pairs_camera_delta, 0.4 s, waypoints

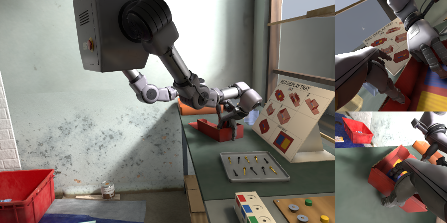R 289 119 1231, -8 98 19, -53 -20 82, 69, tips 15 4 124, 24 89 125, 5 88 124, -11 40 66, -27 38 59. L 338 26 1344, 51 86 0, -76 45 47, 74, tips 16 14 122, 26 -105 125, 5 -44 74, -11 -40 66, -27 -37 59. Base. Camera 450, -5 -97 -25

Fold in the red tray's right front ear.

R: position x=-2 y=+16 z=+1 rotation rx=-2.7 ry=+1.1 rz=-0.3 grip=+7 thumb thumb_x=+0 thumb_y=+0 thumb_z=+0 index index_x=+0 index_y=+0 index_z=+0 middle middle_x=+0 middle_y=+14 middle_z=+4 ring ring_x=+0 ring_y=+0 ring_z=+0 little little_x=+0 little_y=+0 little_z=-1 | L: position x=-21 y=-37 z=+1 rotation rx=+1.4 ry=+0.3 rz=+1.4 grip=-7 thumb thumb_x=-1 thumb_y=-3 thumb_z=+1 index index_x=-1 index_y=+10 index_z=+1 middle middle_x=+0 middle_y=+0 middle_z=+0 ring ring_x=+0 ring_y=+0 ring_z=+0 little little_x=+0 little_y=+0 little_z=+0 | base forward=+0 left=+0 turn_left=+0.0
